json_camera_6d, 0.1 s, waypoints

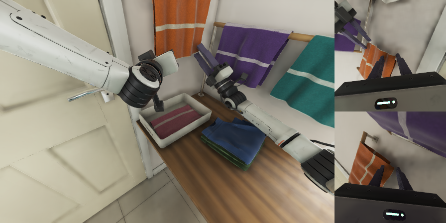R 138 -260 548, -51 -84 19, -1 22 98, 44. L -19 -189 450, 13 -56 82, -90 28 33, 44. Base. Head 0 42. Camera 467, 0 -74 -67
{"right": {"position": [0.138, -0.260, 0.548], "rotation": [0.860, -0.497, 0.120, -0.008, 0.221, 0.975], "gripper": 0.044}, "left": {"position": [-0.019, -0.189, 0.450], "rotation": [0.418, 0.781, 0.464, -0.899, 0.283, 0.334], "gripper": 0.044}, "base": [0.000, 0.000, 0.000], "head": [0.000, 0.734]}

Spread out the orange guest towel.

{"right": {"position": [0.138, -0.259, 0.548], "rotation": [0.859, -0.495, 0.128, -0.015, 0.225, 0.974], "gripper": 0.047}, "left": {"position": [-0.019, -0.189, 0.450], "rotation": [0.417, 0.780, 0.467, -0.900, 0.282, 0.332], "gripper": 0.044}, "base": [-0.001, 0.000, 0.000], "head": [-0.002, 0.733]}
